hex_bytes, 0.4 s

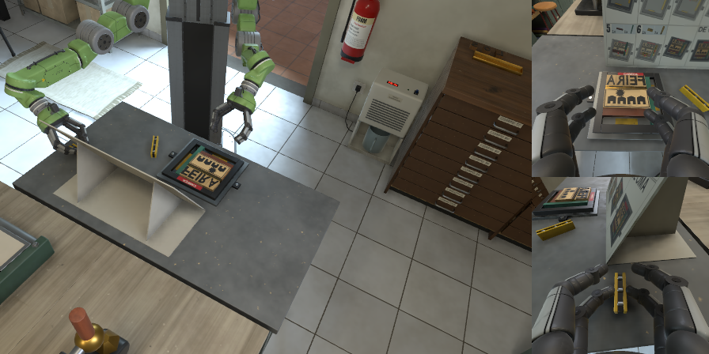R -484 973 930, 71 56 -43, -52 0 -86, 31, tips 18 -24 146, 18 23 146, -18 14 144, -18 -15 145. L -8 868 955, -36 60 -72, -89 0 45, 74, tips 18 45 147, 18 -45 147, -18 -45 146, -18 45 147. Base. Camera 1007, 10 74 67, 99 -14 0

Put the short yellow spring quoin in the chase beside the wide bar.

9297D072180B8027FDBFD80080080080080080080080080080080080080080080080080080068D800800800800800800800800800800800800800800800
